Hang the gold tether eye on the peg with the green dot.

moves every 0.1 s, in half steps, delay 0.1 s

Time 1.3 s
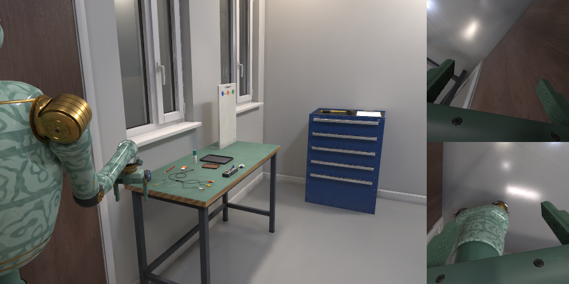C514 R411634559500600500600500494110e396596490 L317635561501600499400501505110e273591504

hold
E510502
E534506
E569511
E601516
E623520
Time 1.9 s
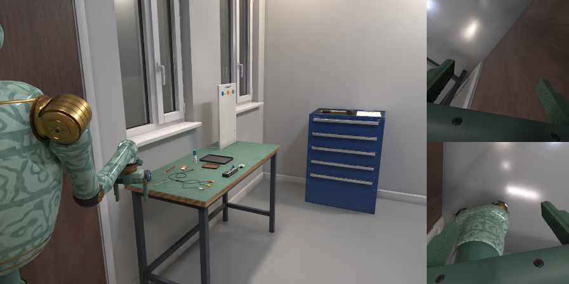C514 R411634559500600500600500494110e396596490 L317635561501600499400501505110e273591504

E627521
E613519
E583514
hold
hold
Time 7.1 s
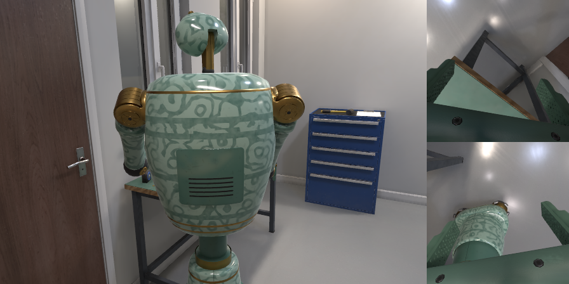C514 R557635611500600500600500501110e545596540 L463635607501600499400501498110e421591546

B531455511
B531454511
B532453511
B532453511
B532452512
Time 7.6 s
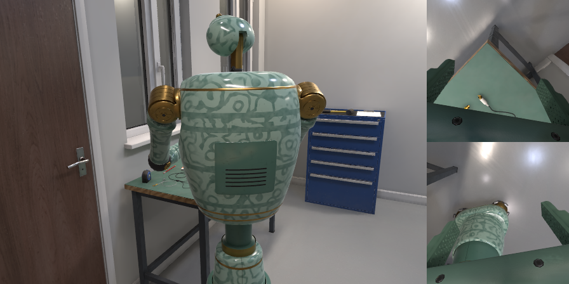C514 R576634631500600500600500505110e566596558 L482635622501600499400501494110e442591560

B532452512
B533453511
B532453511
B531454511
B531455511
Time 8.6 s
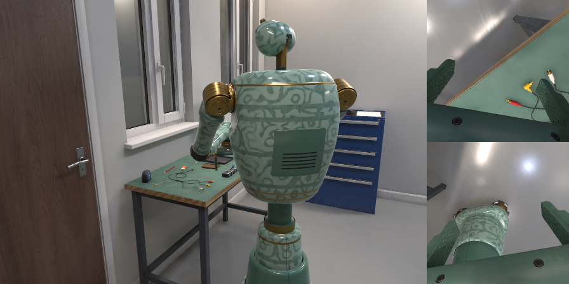C514 R612635673500600500599500514110e610596602 L519635656501600499401501486110e487591593

B524465509
B522466508
B521469507
B519472507
B517475506
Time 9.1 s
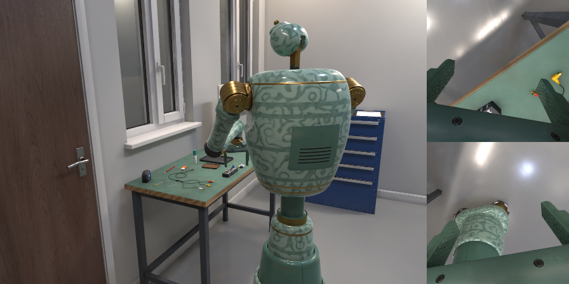C514 R623635687500600500599500516110e621596615 L530635668501600499401500483110e498591602

B515477505
B514480505
B512483504
B509486503
B507489503
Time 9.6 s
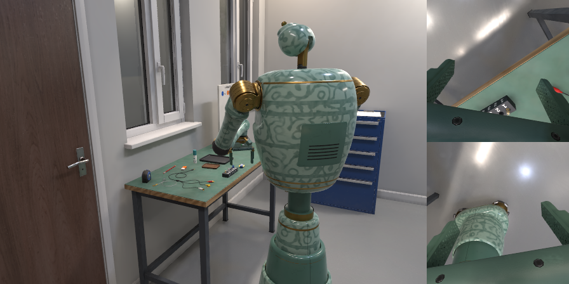C514 R630635697500600500598500518110e631596626 L538635677501600499402500481110e509591611

B505493502
hold
B501499500
B502499501
B505499502
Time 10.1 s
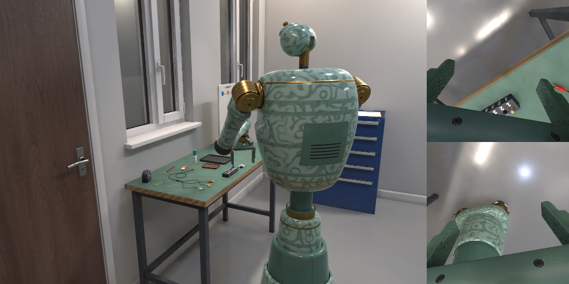C514 R631634699500600500598500518110e633596628 L539635678501600500402501481110e510591613

B507498502
B510497502
B512497503
B515496504
B517495505
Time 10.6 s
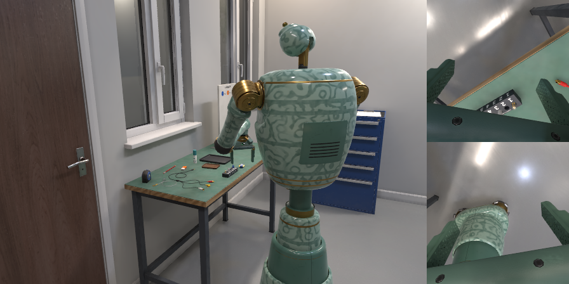C514 R630634704500600500598500519110e633596633 L539635682501600500402501480110e510591616

B519495505
B521495506
B523494506
B525493507
B527493507
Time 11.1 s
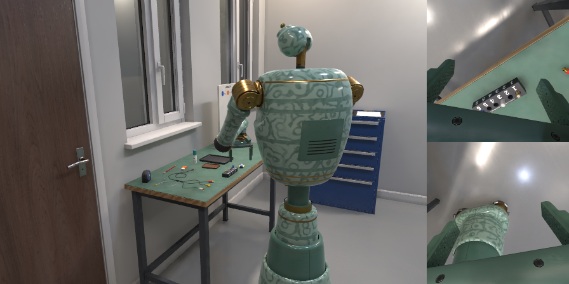C514 R628634717500600500598500522110e632596647 L537635694501600500403501478110e510591628

B528492507
B529492508
B530492508
B531492508
B531492508
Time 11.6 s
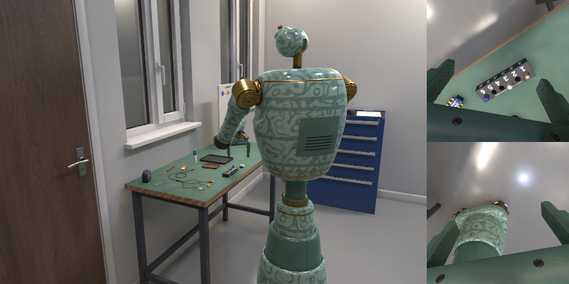C514 R625634732500600500597500524110e631596660 L535635706501600500403501475110e510591638

B531492509
B531491509
B531491508
B531492508
B531492508
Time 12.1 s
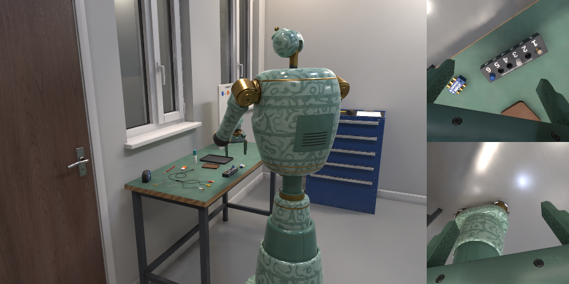C514 R621635752500600500596500527110e629596682 L532635723501600500404501472110e509591655

B530492508
B529492508
B527492507
B526493507
B525494507
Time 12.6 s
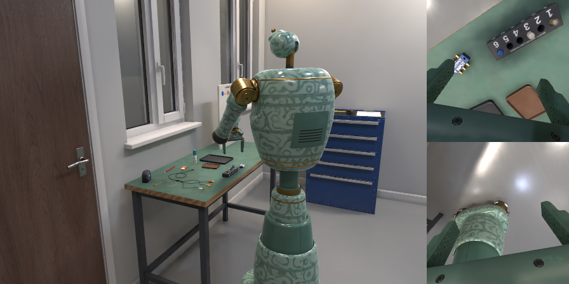C514 R617635768500600500595500530110e627596698 L529635737501600500405501469110e507591668

B523494506
B520494505
B519495505
B517495505
B514496504
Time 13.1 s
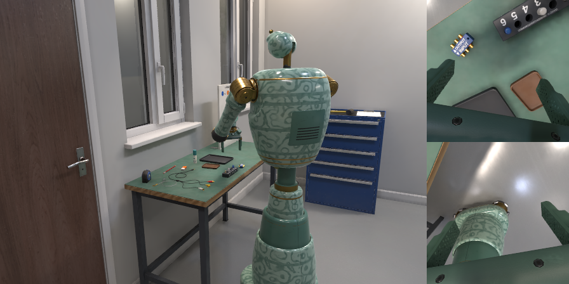C514 R614634779500600500595500532110e626596710 L526635746501600500405501467110e506591678

B512497503
B510498502
B507498502
B504499502
hold
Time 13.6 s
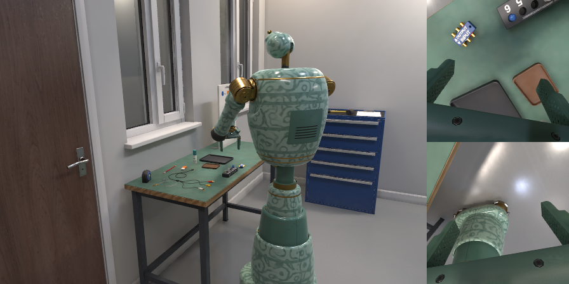C514 R613635784500600500595500533110e625596714 L525635750501600500406501467110e506591681

hold
hold
hold
hold
L485496491500502500497
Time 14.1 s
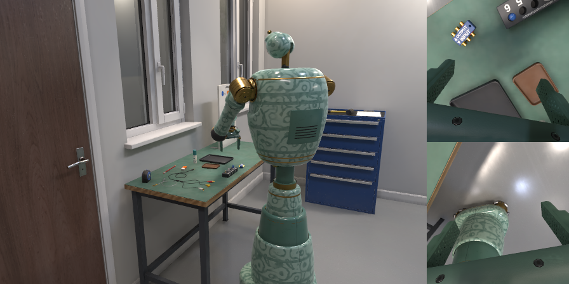C514 R612635784500600500595500533110e625596715 L525635750501600500406501466110e506591681

L468492479498506501490
L442488462497512502500
L419484449495518504492
L403482442494522505500
L395482435491526505491
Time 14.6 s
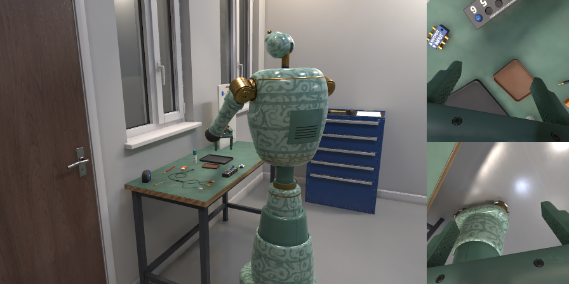C514 R612634784500600500594500533110e624596715 L508632740498600497402497478092e494589672

L395482435491528505500e441480445
L395482435489530506492e447478445
L396484432488532504500e451476447
L394486433488534504492e455474446
L394488433488534504500e461474447
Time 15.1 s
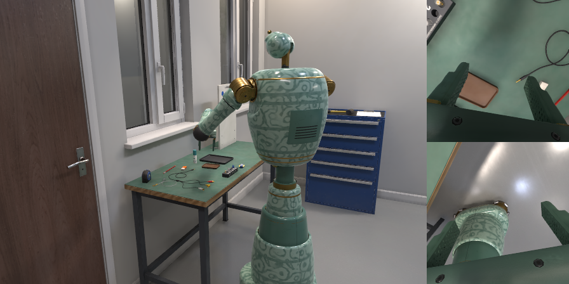C514 R612634784500600500595500533110e625596715 L481628724492599490400493507067e480583658

L394490433485534504492e466474450
L396492432485534504500e471476454
L396494432485532504492e477478455
L395498432487532503500e481482456
L396502432486532501500e485482461
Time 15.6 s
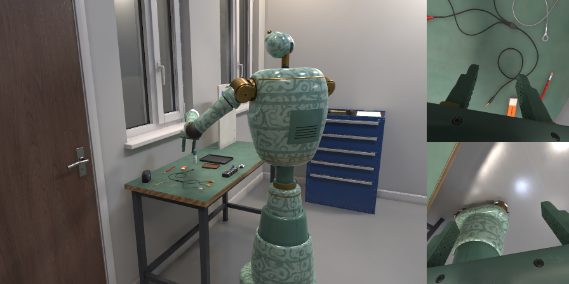C514 R612634784500600500595500533110e624596715 L453626707485597482407493537051e472577645

L398508432486530501500e487484467
L400514434487528503500
L402526434488526501500
L406536436488524501500
L424550445490520500500
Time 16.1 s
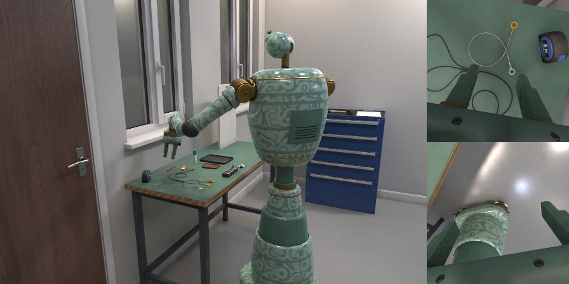C514 R612634784500600500595500533110e625596715 L426632690480595475420499559051e469573639

L444556458494514502500
L466548473498508501500
L484534487
L496518495
hold
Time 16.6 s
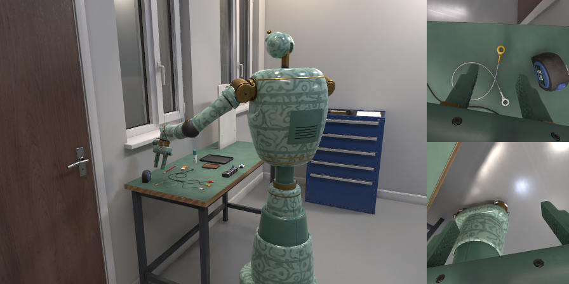C514 R612634784500600500595500533110e625596715 L418642683479594474424501565051e470574640

hold
hold
hold
L495514497498500501467
L488532491498498501500
L483554488500496500500
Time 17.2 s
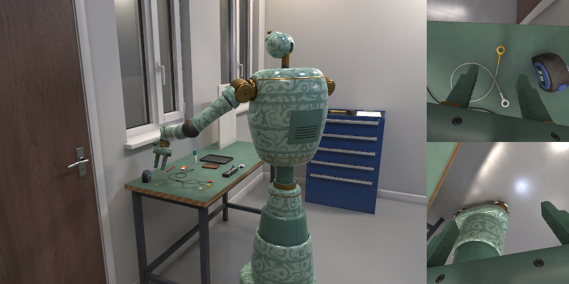C514 R612634784500600500595500533110e625596715 L417644683478594474424500565027e471575641

L480566485500494500500
L484570487
L490560490501496502500
L493542495
L499526498
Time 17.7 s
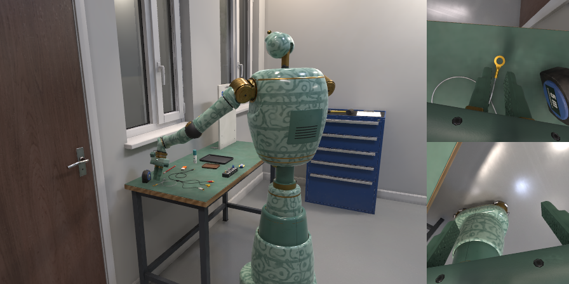C514 R612634784500600500595500533110e625596715 L413660680480594472421501561018e474578652

L500512500
L500504500
hold
hold
L499502498500504500500
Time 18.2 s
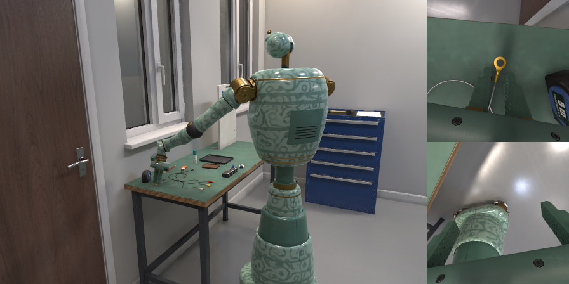C514 R612634784500600500595500533110e625596715 L413663680479594473421500561018e474578653

L500506497500506500500
L500508497
L500508500501502502500
L500504500
L502502499500502500500
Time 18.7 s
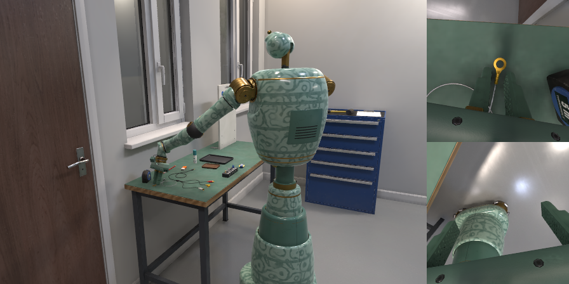C514 R612634784500600500595500533110e625596715 L413665679478594474423499564018e474579653

hold
L500498500500500500482
hold
hold
hold
hold
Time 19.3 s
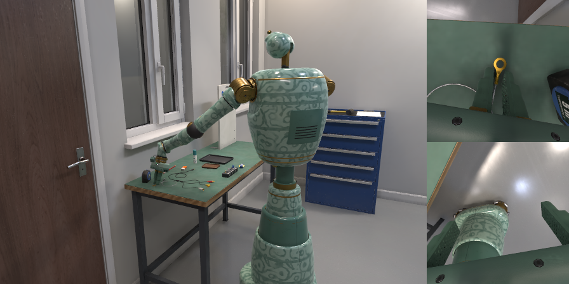C514 R612634784500600500595500533110e625596715 L413665679478594474423500564004e474579653

hold
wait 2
L507488499
L513474500
L524450501504506502500
L535428506509512505500
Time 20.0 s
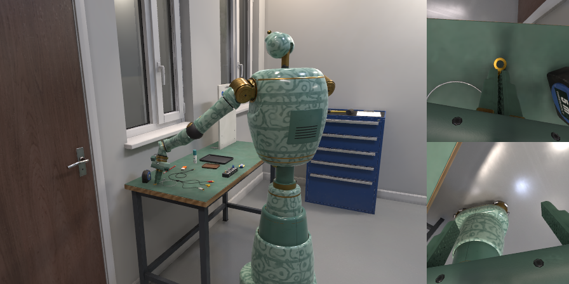C514 R612635784500600500595500533110e625596715 L414661680477594474423499564003e474579645

L542410508516522513500
L546402512523530520500
L548396518528536526500e485424382
L550392522531540529500e494420395
L551392526531544536500e508436407
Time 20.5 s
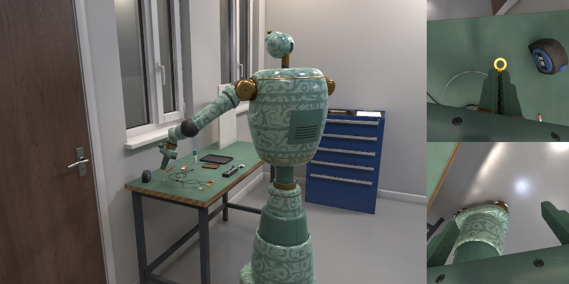C514 R612634784500600500594500533110e625596715 L424639682460592496440477577003e470568620

L549396530529542540500e527468418
L546398530527540547500
L542398528525536551500
L541396526522534554500
L541398526519530556500
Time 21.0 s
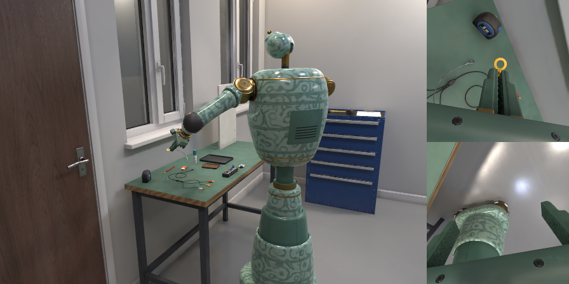C514 R612634784500600500595500533110e625596715 L438610690434564539490441580003e479561596

L542402528514526560500
L544404529510522564500
L542402531502514567500
L542402531496506567500
L543404532490494564500
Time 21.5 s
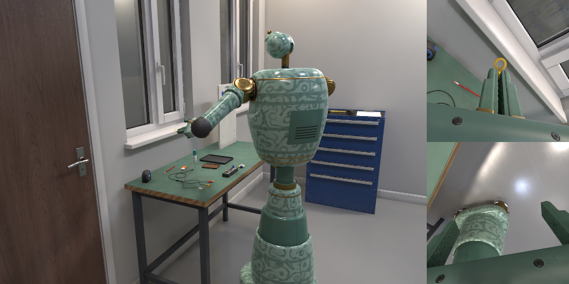C514 R612634784500600500595500533110e625596715 L449585697420520557538443573003e485567595

L543404532486484562500
L541406536482474558500
L541408542478466553500
L541412552478456546500
L540414563479450537500
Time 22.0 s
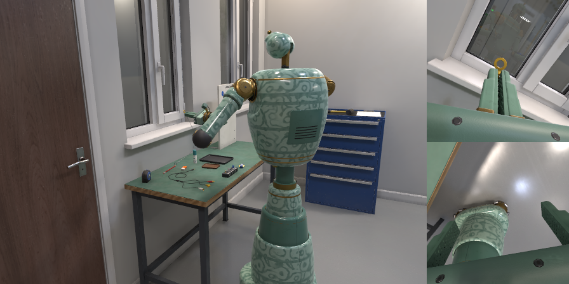C514 R612634784500600500594500533110e625596715 L459563705410487542544475586003e485584615

L536424578481448528500
L528434590483448521500
L516448594487454516500
L504464589490462510500
L495478565494476505500
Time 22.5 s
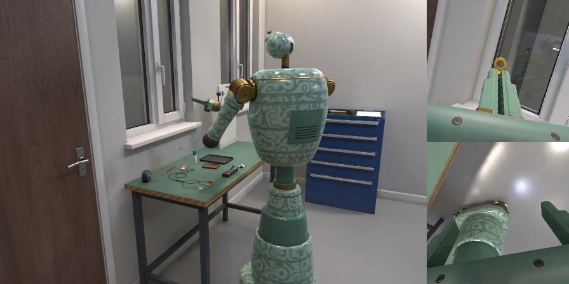C514 R612634784500600500595500533110e625596715 L467544728405468499500498600003e497592670

L492486542
L493492521
hold
hold
L499502498498500501500
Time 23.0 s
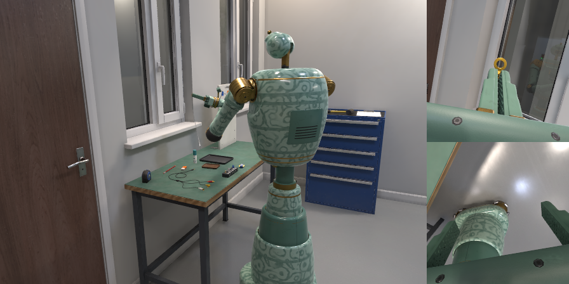C514 R612634784500600500594500533110e625596715 L466541736406466493493500600003e498590677

hold
hold
hold
hold
hold
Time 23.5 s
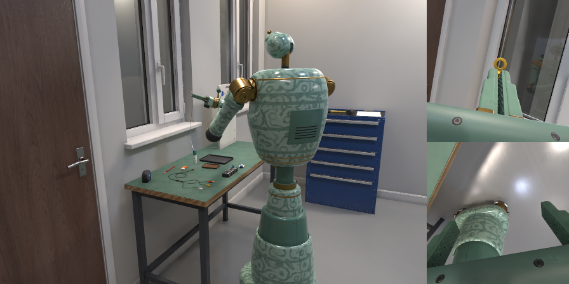C514 R612634784500600500595500533110e625596715 L466542736406466494493500600003e498590676

hold
hold
hold
B502498498
B504496496
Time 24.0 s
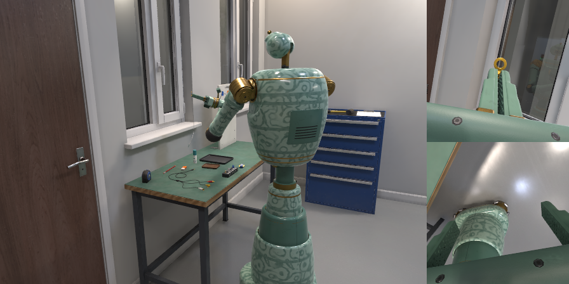C514 R613634784500600500595500533110e625596715 L466542736406466494493500600003e498590677

B507495494
B509493492
B511490490
B513488488
B515487485
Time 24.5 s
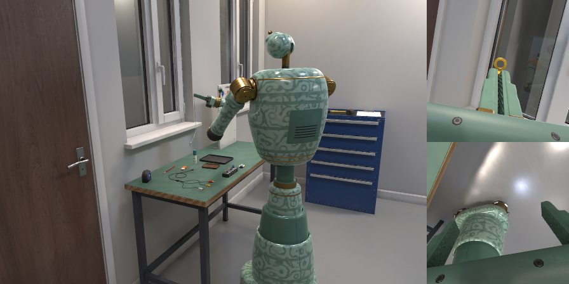C514 R618634789500600500595500530110e629596720 L470542745406466496496500600003e502590686

B517485483
B519483482
B521481480
B523480478
B525478477
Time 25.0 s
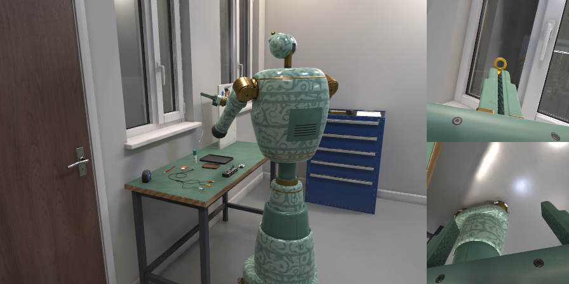C514 R630634798500600500597500524110e637596728 L480542762406466502502500600003e507590700

B526477476
B527475474
B528475473
B529474472
B530473471
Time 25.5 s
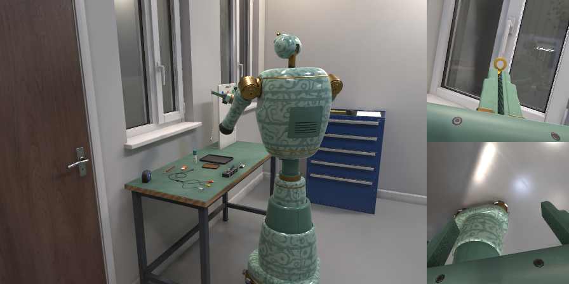C514 R651634811500600500599500516110e650596740 L498542789407466510511500599003e519590725

B530473471
B531472471
B531472470
B531472470
B531472470
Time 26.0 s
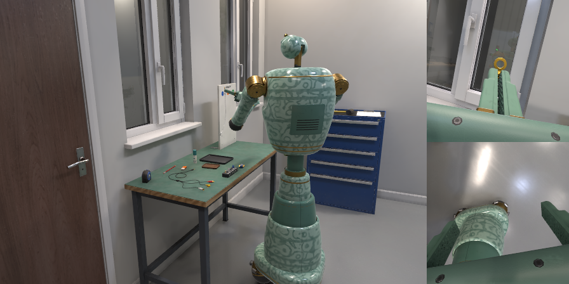C514 R676634824500600500600500505110e668596754 L522542818408466520521500598003e536590752

B531472470
L501498498 B531472470
B530473471
B530473472
B529474473
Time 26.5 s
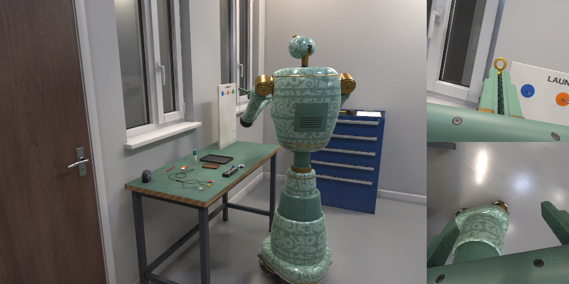C514 R703635833500600500600500494110e687596765 L549542845411466530532500595003e556590777

B527476474
B526477475
B525478476
B523479478
B521480480
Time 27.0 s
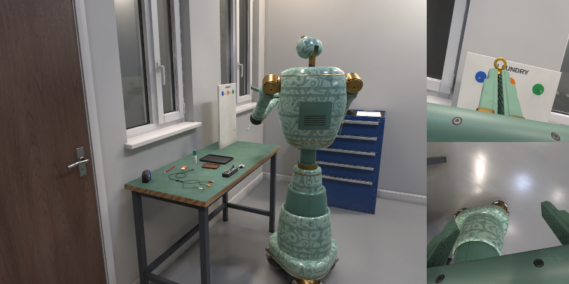C514 R726634840500600500599500485110e705596773 L574541865414466538540500591003e575590798

B520482481
B518484483
B516486485
B514488487
B512490488
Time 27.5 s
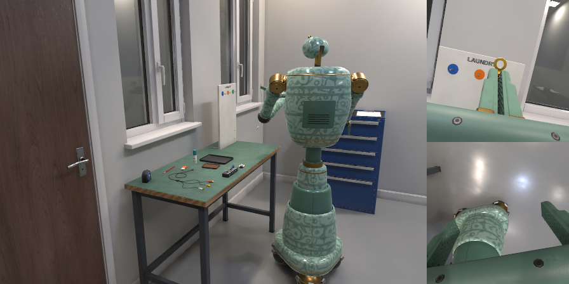C514 R745635843500600500597500478110e720596778 L595542879417466544547500588003e592590813

B510491491
B507493493
B505496495
hold
hold
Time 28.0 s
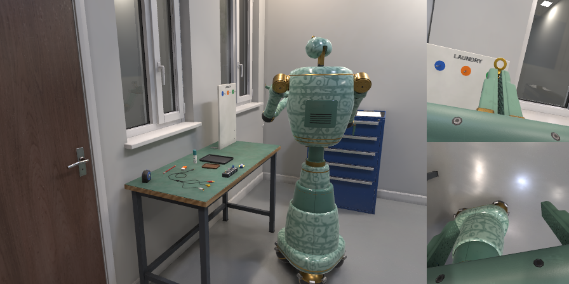C514 R752635844500600500597500475110e724596779 L603541884418466546549500587003e597590817

hold
hold
hold
hold
hold
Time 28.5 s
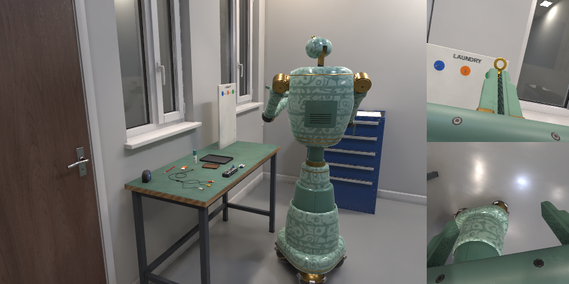C514 R752635844500600500597500475110e724596779 L603541884418466546549500587003e597590817

hold
hold
hold
hold
hold
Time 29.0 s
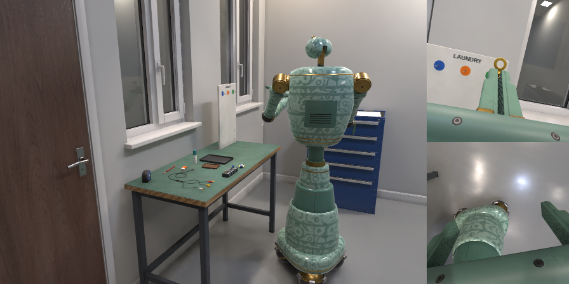C514 R752634844500600500597500475110e724596779 L603541884418466546549500587003e597590817

hold
hold
L490504505
L477510511
L456522524
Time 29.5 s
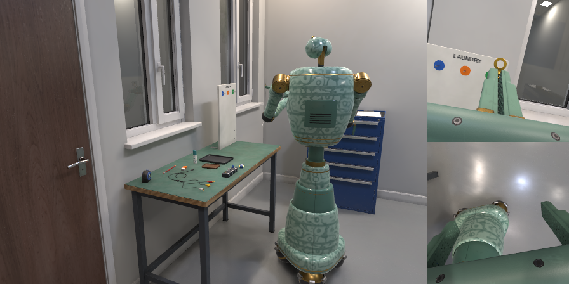C514 R752634844500600500597500475110e724596779 L603542885418466546549500587003e597590817

L441530531
L431534538
L427536541
L427536541
L426534541
